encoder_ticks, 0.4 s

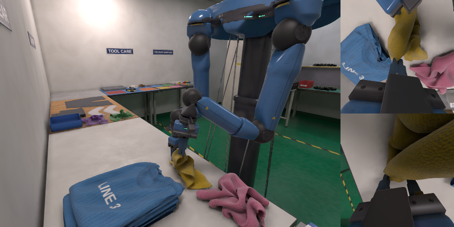R joints -22 -18 118 0 -99 -75, 303 -122 798, 1 1 -100, 99 14 1, 46. L joints -35 2 121 -2 -114 -100, 390 6 922, 15 -7 -99, -71 69 -16, 4. Torso joints 696. Base. Camera 807 483 1278, -58 -76 -29, -80 60 -1
1792,1838,3390,2051,924,1191,46,1647,2074,3422,2024,756,911,4,696,0,0,2048

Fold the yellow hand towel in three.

1797,1852,3373,2049,923,1186,24,1647,2075,3421,2024,755,913,4,696,0,0,2048
